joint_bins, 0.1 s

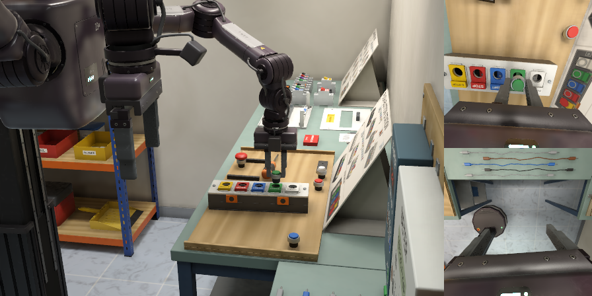R joints 3 137 -7 102 -74 45 104, 381 -483 427, 0 0 -100, 0 -100 0, 110. L joints 88 35 -110 82 -68 1 45, 530 206 106, 0 0 -100, 100 -3 0, 28. Torso joints 859. Base. Camera 612 -1199 711, -15 92 -35, 99 14 -4

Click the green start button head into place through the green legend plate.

128 128 128 128 128 128 128 255 126 127 128 127 129 127 128 1 128 128 128 128
